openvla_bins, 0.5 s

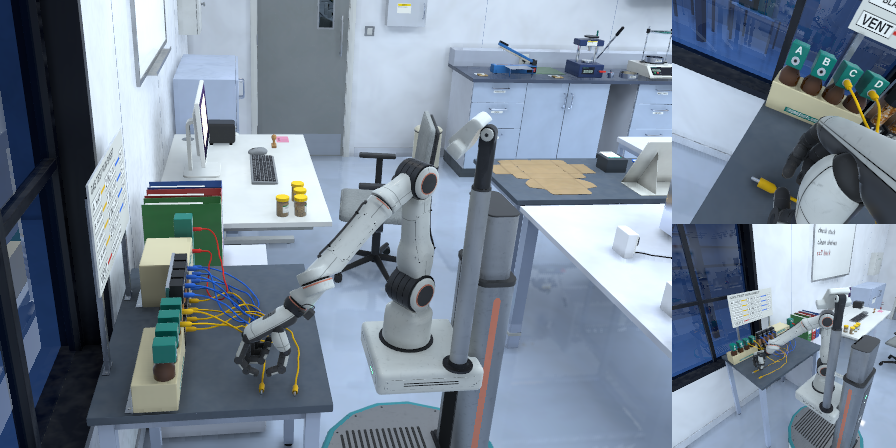R -195 403 1770, -4 99 17, -100 -3 -4, 5, tips 24 48 154, 25 86 156, 9 61 105, -14 57 94, -30 55 85. Base. Camera 1109, 4 -92 -40

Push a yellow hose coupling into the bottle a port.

127 153 127 128 127 127 8 128 128 128 128 128 128 128 128 128 128 128 128 128 128 128 128 128 128
